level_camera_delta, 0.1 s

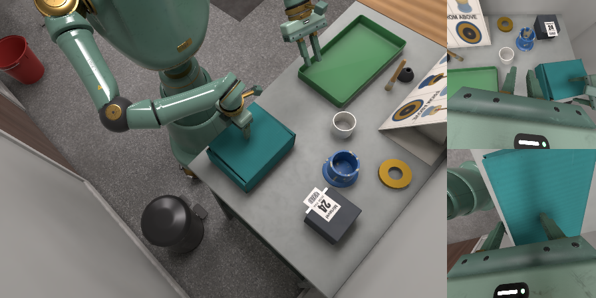R -73 932 469, 3 100 -3, 70 -4 -71, 74. L 154 778 591, 29 74 -61, -90 0 -43, 22. Base. Camera 1053, -12 91 39, 99 13 0

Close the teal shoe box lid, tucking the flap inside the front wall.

R499506500507500507499 L500500500 B500500500
